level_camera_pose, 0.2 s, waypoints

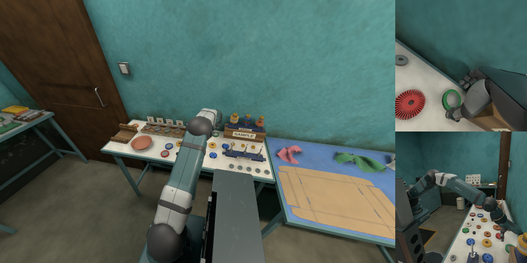R 136 648 807, 0 100 1, 33 -1 94, 67, tips 15 6 124, 21 88 125, 4 88 125. Base. Head -79 39. Camera 1497, 0 63 77, 100 0 0
R534662452500600501533499594067t500500500i500500500m500500500 B500500500 E500500

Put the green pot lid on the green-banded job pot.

R535662451500600501533499595067
